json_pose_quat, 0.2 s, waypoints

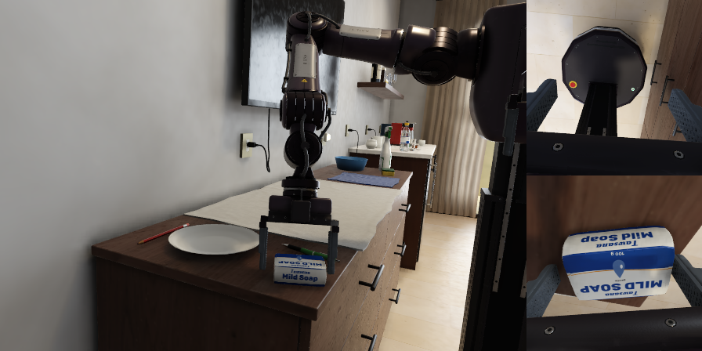R 418 -404 827, 25 11 -96, -39 92 0, 110. L 306 -39 1054, 0 0 -100, 0 -100 0, 110. Camera 1005 -195 1083, -89 -43 -16, -44 90 5
{"right": {"position": [0.418, -0.404, 0.827], "rotation": [0.133, -0.199, 0.970, 0.028], "gripper": 0.110}, "left": {"position": [0.306, -0.039, 1.054], "rotation": [0.002, -1.000, 0.000, 0.001], "gripper": 0.110}}

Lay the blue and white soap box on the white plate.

{"right": {"position": [0.418, -0.405, 0.825], "rotation": [0.134, -0.199, 0.970, 0.028]}, "left": {"position": [0.305, -0.038, 1.055], "rotation": [0.001, -1.000, 0.000, 0.001]}}
